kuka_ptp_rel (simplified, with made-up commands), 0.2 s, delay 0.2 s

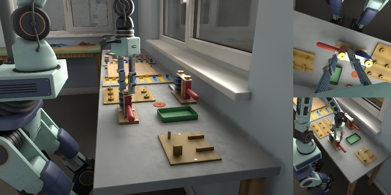R joints -23 14 -23 140 11 28 138, 332 7 130, 0 0 -100, -54 84 0, 42. Torso joints 335. Base. Camera 268 -857 384, 15 93 -33, 99 -16 -1

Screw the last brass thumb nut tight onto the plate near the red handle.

PTP_REL {A1 4.82, A2 -0.33, A3 4.80, A4 0.07, A5 -1.70, A6 -0.13, A7 -21.43}
